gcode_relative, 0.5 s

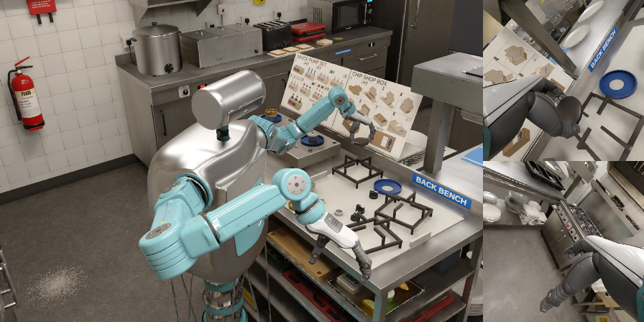R 492 -282 319, 0 0 -100, 100 0 0, 96, tips 15 -12 123, 21 106 124, 4 106 125. L 312 669 168, 1 -1 -100, -78 -63 0, 56, tips 15 -11 125, 21 -82 125, 4 -81 125. Base. Camera 689 -1055 1006, -42 77 -47, 89 45 -5

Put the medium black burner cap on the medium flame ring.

T2 G91 G1 X-0.5 Y0.0 Z-0.2 A0.0 B0.0 C0.0 S41.4
M100 (base) -22.5 13.7 0.0
